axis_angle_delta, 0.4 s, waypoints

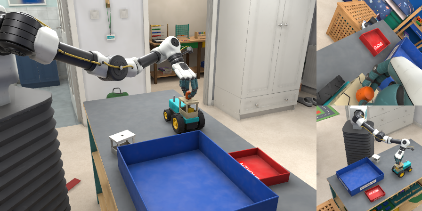R 540 -515 179, 0 0 -100, -49 -87 0, 20, tips 15 30 124, 24 66 125, 6 65 125, -10 40 64, -21 39 58. Base. Camera -520 -858 561, 85 39 -37, 41 -91 -2

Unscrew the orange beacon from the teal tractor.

position: -0.2 -0.1 0.0; rotation: 0.01 0.00 1.00 26.4; gripper: 0.5; thumb: 0.2 1.4 -0.4; index: -0.1 -0.7 -0.2; middle: -0.1 -0.7 -0.2; ring: 0.0 0.0 -0.3; little: 0.2 0.0 -0.3
base: 0.0 0.0 0.0
